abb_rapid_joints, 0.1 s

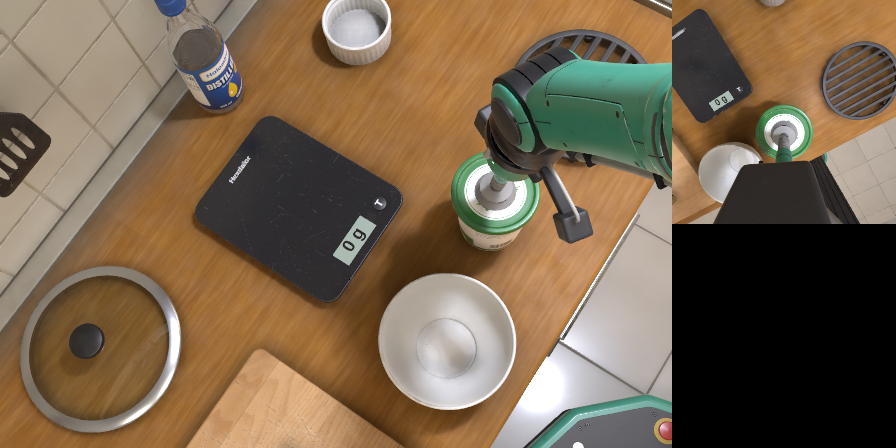R joints 71 44 10 91 2 28 -1, 227 -468 110, 5 -11 -99, -94 -33 -1, 0. Torso joints 913. Camera 353 -177 965, 6 -32 -95, -98 18 -12
MoveAbsJ [70.7,44.5,9.8,91.2,1.8,27.6,-1.4], vmax, fine, tool0;
g_MoveTo 0.0;
Set_torso [913.5];

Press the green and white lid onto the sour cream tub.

MoveAbsJ [70.8,45.7,10.4,90.8,2.4,26.0,-2.1], vmax, fine, tool0;
